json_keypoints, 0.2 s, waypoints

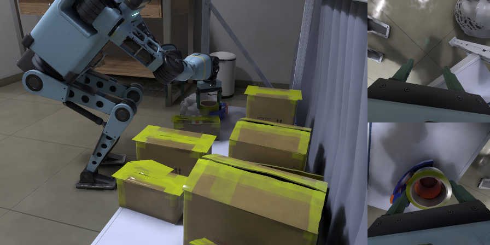R 554 45 373, 0 1 -100, -92 -38 0, 99. L 377 189 373, 1 0 -100, 96 28 0, 74. Base. Camera 465 -1380 899, -2 92 -40, 100 2 0
{"right": {"points": [554.1, 44.6, 493.3, 609.3, 67.9, 373.5, 499.4, 22.5, 373.0]}, "left": {"points": [376.6, 189.4, 492.9, 422.4, 202.1, 373.1, 332.0, 175.5, 372.7]}, "base": [0.0, 0.0, 0.000]}

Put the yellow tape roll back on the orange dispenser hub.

{"right": {"points": [554.0, 44.6, 485.3, 604.7, 66.0, 365.5, 504.0, 24.4, 365.0]}, "left": {"points": [376.8, 189.8, 493.1, 422.7, 202.5, 373.3, 332.3, 175.9, 372.9]}, "base": [0.0, -0.1, 0.000]}
